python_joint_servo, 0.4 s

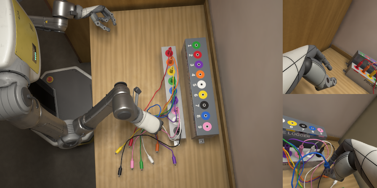R joints 8 13 -8 126 -14 -103 48, 523 -343 195, 9 4 -100, 75 -66 4, 2, tips 16 37 135, 17 62 136, 7 49 67, -11 47 60. L joints -31 12 -28 132 -21 -35 90, 415 155 161, 54 -67 -51, -78 -63 0, 12, tips 15 -30 134, 17 -71 135, 7 -47 80, -11 -44 71. Torso joints 856. Base. Camera 443 -519 1460, 4 24 -97, 98 -18 -1
right.servo_j([0.135, 0.225, -0.134, 2.197, -0.247, -1.794, 0.841])
right.gripper.move(0.002)
right.move_thumb(0.016, 0.037, 0.135)
right.move_index(0.017, 0.062, 0.136)
right.move_middle(0.007, 0.049, 0.067)
right.move_ring(-0.011, 0.047, 0.060)
left.servo_j([-0.543, 0.210, -0.495, 2.304, -0.360, -0.610, 1.580])
left.gripper.move(0.012)
left.move_thumb(0.015, -0.030, 0.134)
left.move_index(0.017, -0.071, 0.135)
left.move_middle(0.007, -0.047, 0.080)
left.move_ring(-0.011, -0.044, 0.071)
torso.move(0.856)
base.move(0.000, 0.000, 0.000)

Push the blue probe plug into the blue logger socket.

right.servo_j([0.268, 0.218, -0.052, 2.058, -0.085, -1.606, 1.014])
right.gripper.move(0.000)
right.move_thumb(0.021, 0.074, 0.118)
right.move_index(0.024, 0.028, 0.118)
right.move_middle(0.007, 0.049, 0.068)
left.servo_j([-0.544, 0.210, -0.494, 2.304, -0.360, -0.609, 1.580])
left.move_thumb(0.015, -0.031, 0.134)
left.move_middle(0.007, -0.047, 0.079)
left.move_ring(-0.011, -0.044, 0.072)
